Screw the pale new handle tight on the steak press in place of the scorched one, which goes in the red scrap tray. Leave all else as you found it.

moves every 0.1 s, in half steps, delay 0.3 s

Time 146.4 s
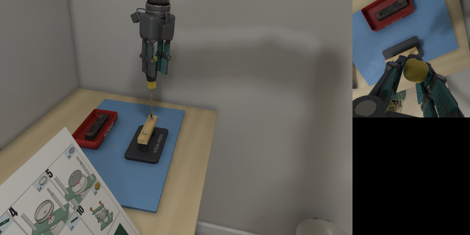C532 R489574439499600501583500555031e606503410

R493510495496618498500e458456443
R493510498495618497500e452458441
R494510500495618497500e447460440
R494508500497616497500e445464437
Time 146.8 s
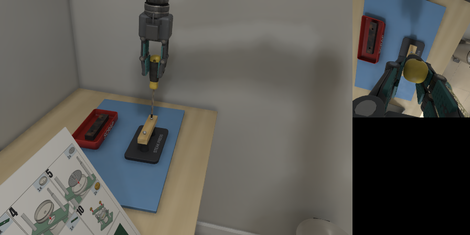C532 R488574438499600501599501484031e600492400

R497498500497586497500e457474450
R499484498497542497500
R502478499497480497500
R505484496500424500500e534524545
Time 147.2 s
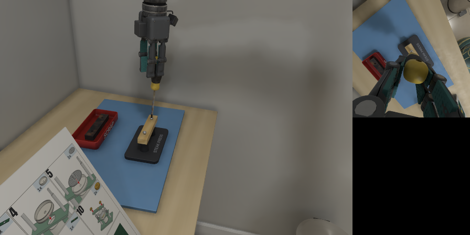C532 R486574438499600501542501409031e591483386

R506498498501394502500e549538566
R506502500500384500500
R504500499500384500500e541546565
R503498497501384502500
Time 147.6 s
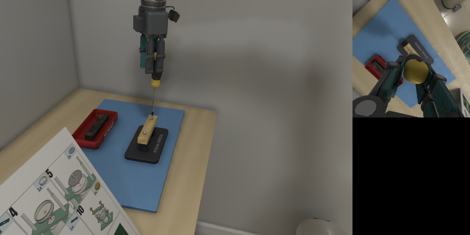C532 R486571438500600500541500409031e592483387

R507498502501384502500e534550558
R505500503500384500500
R504500505500386500500e522550550
R503498503500388500500
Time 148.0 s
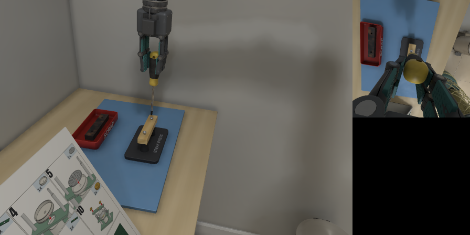C532 R488572438500600500598500483031e601493400

R503498503501390502500e514546541
R501500504501388502500
R501502504501390502500e509542535
R500500506500392500500
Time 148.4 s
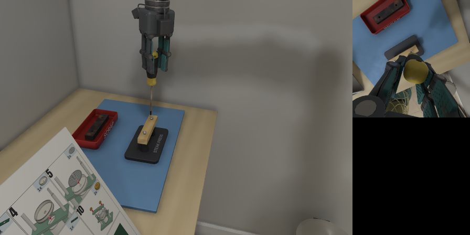C532 R489572439500600500577500563031e606503411

R498498504503394500500e502538527
R497498503503394500500
R497500503500394500500
R494500502500394500500e497532521
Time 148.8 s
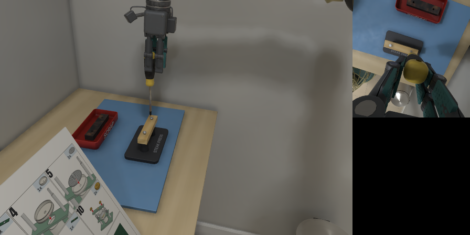C532 R489572440500600500506500600031e608512418

R493498501501394502500
R494500502501394502500
R494498500501394502500e495528515
R493498498501394502500
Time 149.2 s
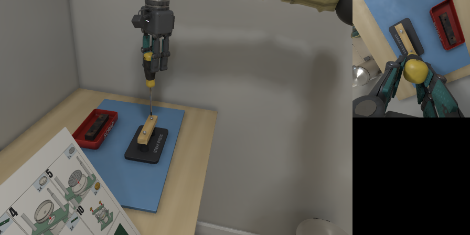C532 R488572441500600500440500580031e608519423

R493500498500396500500
R495498497500416500500e494518511
R496498495500456500500
hold
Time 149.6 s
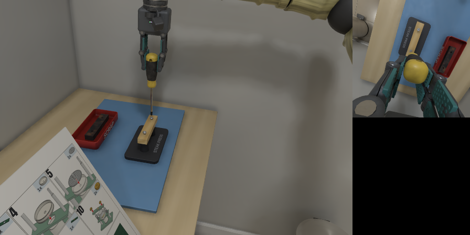C532 R487572442500600500400500502031e607525426

hold
R500498497
hold
hold
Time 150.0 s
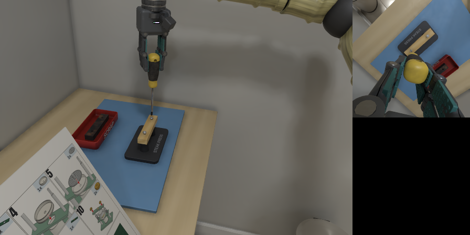C532 R486572441500600499407500464031e606527428

R500498497
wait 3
R499502498500498500500
R499508498
R500514500
R500518500502508499500
R503514500500544500500
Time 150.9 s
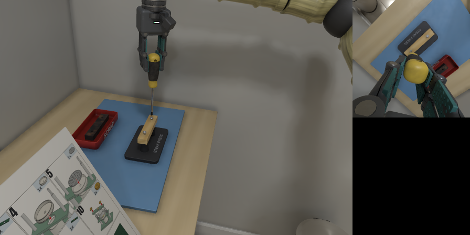C532 R486572441500600499407500464031e606527428

R504506499500584500500e508488493
R506508498500602500500
R503508497497606500500
R503508497497608500500e504480489
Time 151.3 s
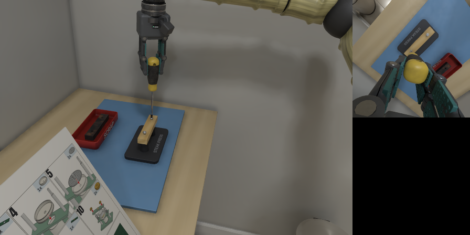C532 R486575441500600500403500477031e606527427

R503508497497608500500e504482489
R503508497498608501500e504476486
R503508497500606500500e504474483
R503506497499606498500e503472482
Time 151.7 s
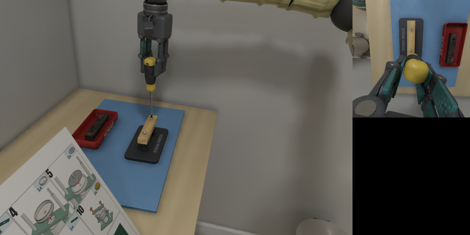C532 R487575441500600500415500552031e607522425

R503508497499608498500
R503508495499608498500e499466477
R502508493499608498500e497466476
R502508493499608498500e491464471
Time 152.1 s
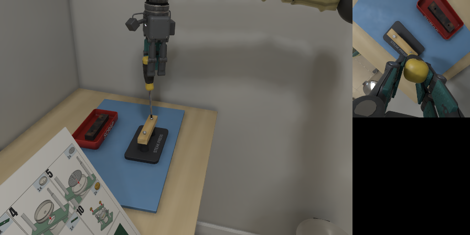C532 R488575440500600500477500597031e608517421

R500508494497608497500e488460468
R499508493497610497500e483458465
R498508491496612498500e479456460
R498508491496612498500e476454457
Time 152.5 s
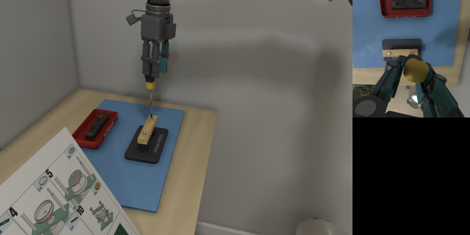C532 R489575440499600501546500589031e608509415

R496508493496612498500e471454454
R495508494495616497500e464454449
R495508497495618497500e460456445
R493508498497618497500e456456443
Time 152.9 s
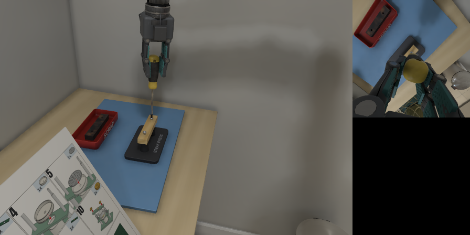C532 R488575438499600501599501517031e604499407

R494508500497618497500e450458440
R494508500497618497500e445460434
R497498500497588497500e458470449
R499484498497540497500
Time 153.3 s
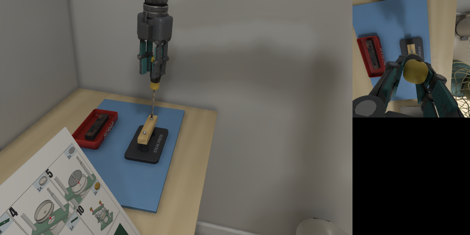C532 R487575438499600501576502436031e597489395

R503478497497480497500
R506484498499424498500e533526543
R506496498500394500500e547540563
R506502500500386500500
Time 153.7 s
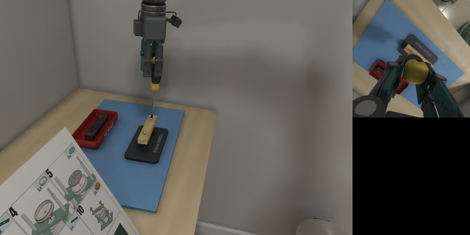C532 R486574438500600501526501403031e590482385

R504500499500384500500e540546561
R503498497500384500500
R507500502500386500500e533548556
R505500503498388501500
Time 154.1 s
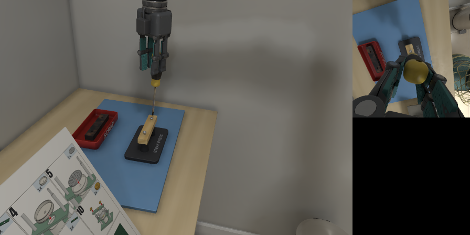C532 R487572438500600500582500442031e597489395

R505498503500388503500e525548547
R503498503501390502500
R503498503503390500500e514546538
R501500504502392499500
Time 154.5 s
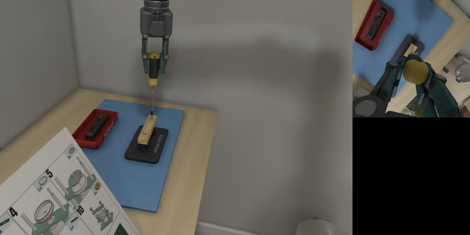C532 R488572438500600500597500525031e604499407

R501502507500394500500
R500500506500394500500e505540530
R497498503501394502500
R495500504501394502500
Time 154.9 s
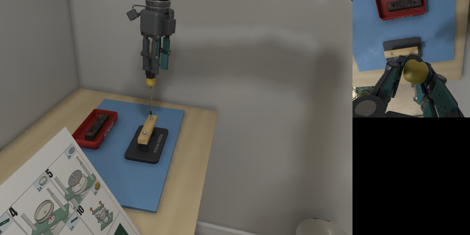C532 R489572439500600500547500588031e608509415

R495500504501394502500e500532521
R496498501500394500500
R495498504500396500500e497530518
R494500502501394502500
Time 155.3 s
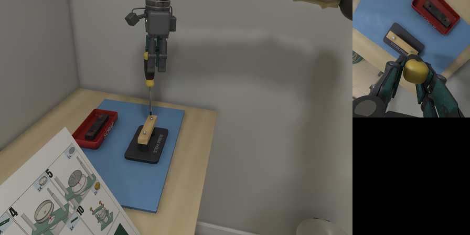C532 R489572441500600500470500595031e608516421

R493500501501394502500e495528515
R493498498501394502500
R492498497501396502500
R495498494501408502500e494520511
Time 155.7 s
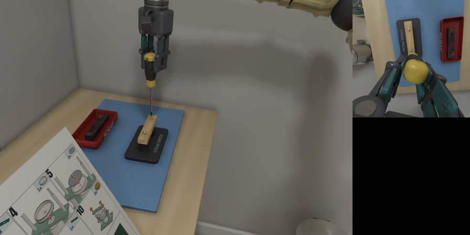C532 R488572441500600500416500554031e607523425

R498500494500448500500
R499500498500484500500
hold
hold
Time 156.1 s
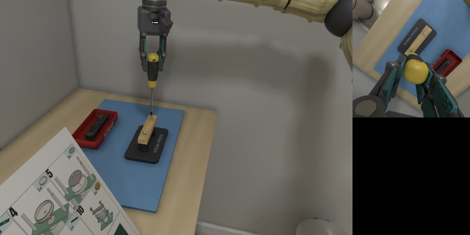C532 R486572441500600500402500478031e606527427

R500506500
R500514500
R500516500
R500514500502506499500
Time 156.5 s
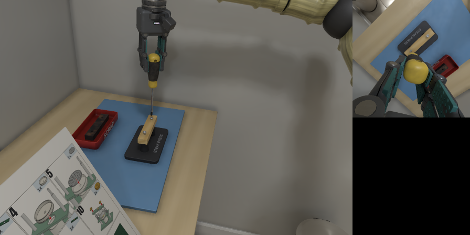C532 R486572441500600500407500464031e606528428

R502508499500544500500
R504506499500584500500e506488495
R506506498497602500500
R503508497497608500500
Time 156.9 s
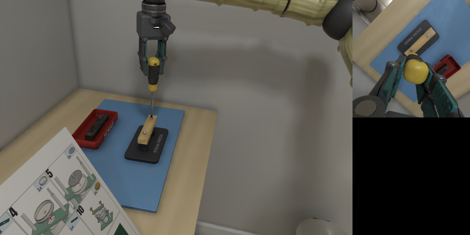C532 R486575441500600500406500466031e606529428

R502508496497608500500e502480487
R502506496498608501500e504482489
R502506499498606501500
R503506497498606501500e505474485
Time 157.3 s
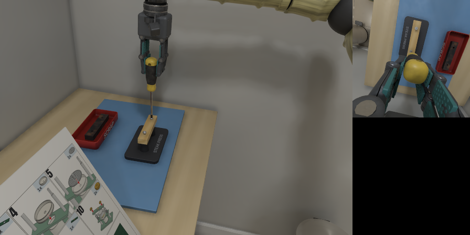C532 R487575441500600500406500534031e607524426

R505506496500608500500
R505506496500608500500e503470482
R505506496499608498500
R502506496499608498500e495466476
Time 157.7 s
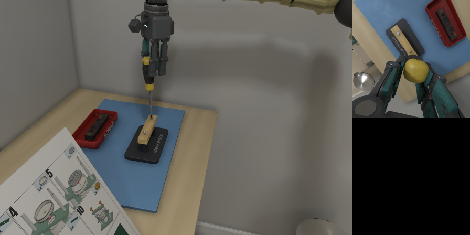C532 R488575441500600500459500591031e607519423

R502506493497608497500
R501506492497608497500e486460469
R499508493497610497500
R498508491497612497500e481458463
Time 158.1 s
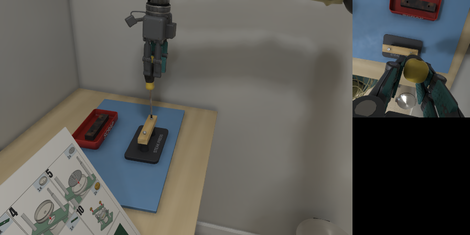C532 R489575440499600500537500593031e608512418

R498508491497612497500e477458462
R496508493496614498500e473456457
R496508495496616498500e468454451
R495508497496618498500e461454446
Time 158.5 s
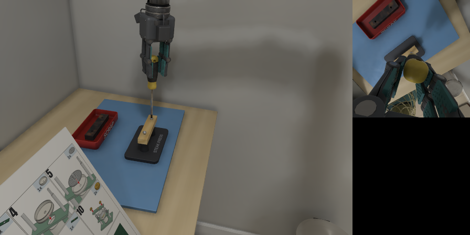C532 R488575439499600501593501537031e606503410

R493508498497620497500e456454443
R494508500496618495500e452456441
R496506501496618495500e448460437
R497498500497588497500
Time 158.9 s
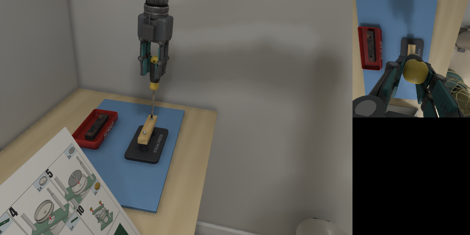C532 R487575438498600501589502453031e600492400

R499484498497540497500
R503478497497480497500
R506484498499424498500e533524543
R506496498500394500500e545540564
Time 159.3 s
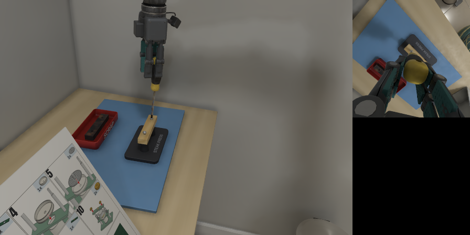C532 R486575438499600501534502406031e591484387

R506502500500386500500
R504500499500384500500e539548559
R506498498501384502500
R507498502501384502500e533548553
